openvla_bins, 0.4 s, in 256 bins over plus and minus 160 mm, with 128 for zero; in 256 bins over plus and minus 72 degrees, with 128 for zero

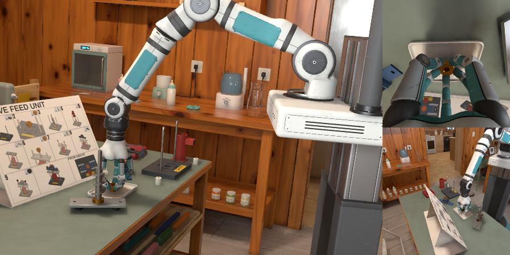R -250 181 1567, -8 97 21, -96 -2 -29, 27, tips 0 -21 146, 21 -6 146, 13 17 146, -13 17 147, -19 -6 146. Camera 565, 8 -97 -22

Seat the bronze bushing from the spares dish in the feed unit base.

131 103 125 128 128 128 20 128 128 128 128 128 128 128 128 128 128 128 128 128 128 128
